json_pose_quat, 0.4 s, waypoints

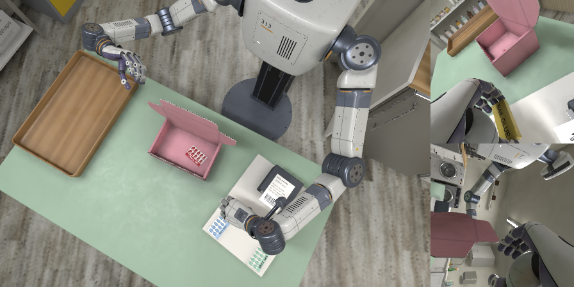R 472 -319 245, 64 74 -20, -63 65 42, 40, tips 15 20 124, 21 74 125, 4 75 125, -12 75 122, -27 77 109. L 608 186 77, -7 0 -100, -1 100 0, 65, tips 15 -7 125, 21 -87 125, 4 -87 125, -13 -81 121, -27 -83 109. Base. Camera 650 124 1055, -19 -13 -97, -56 83 -1
{"right": {"position": [0.472, -0.319, 0.245], "rotation": [0.502, -0.158, 0.758, 0.385], "gripper": 0.040, "thumb": [0.015, 0.020, 0.124], "index": [0.021, 0.074, 0.125], "middle": [0.004, 0.075, 0.125], "ring": [-0.012, 0.075, 0.122], "little": [-0.027, 0.077, 0.109]}, "left": {"position": [0.608, 0.186, 0.077], "rotation": [0.034, 0.005, -0.999, 0.000], "gripper": 0.065, "thumb": [0.015, -0.007, 0.125], "index": [0.021, -0.087, 0.125], "middle": [0.004, -0.087, 0.125], "ring": [-0.013, -0.081, 0.121], "little": [-0.027, -0.083, 0.109]}, "base": [0.000, 0.000, 0.000]}

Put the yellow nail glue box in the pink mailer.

{"right": {"thumb": [0.015, 0.019, 0.124], "index": [0.021, 0.075, 0.125]}, "left": {"position": [0.599, 0.139, 0.142], "rotation": [0.034, -0.025, -0.999, -0.001], "gripper": 0.050, "thumb": [0.016, -0.022, 0.124], "index": [0.021, -0.078, 0.125], "middle": [0.004, -0.081, 0.124]}}
